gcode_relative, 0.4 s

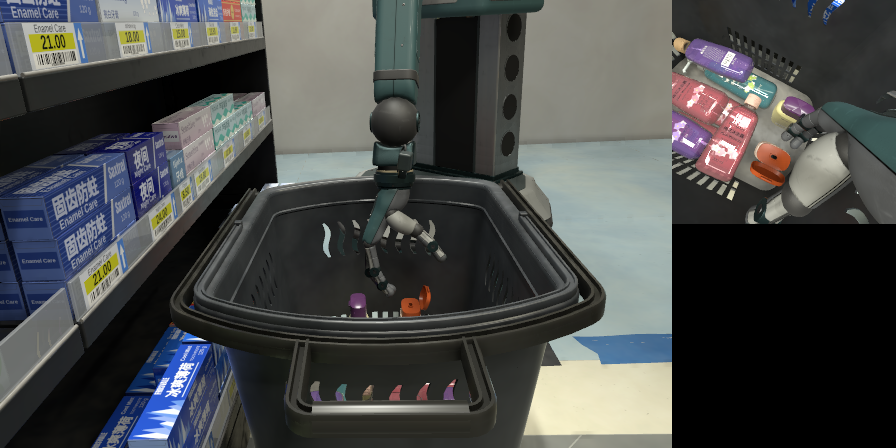R 509 342 273, -19 60 -78, 51 -62 -60, 84, tips 15 -3 124, 21 96 125, 4 96 125. Camera 1119 862 648, -62 -71 -34, -74 67 -5

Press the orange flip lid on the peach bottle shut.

G91 G1 X-1.5 Y0.0 Z-32.6 A0.0 B0.0 C0.0 S84.0
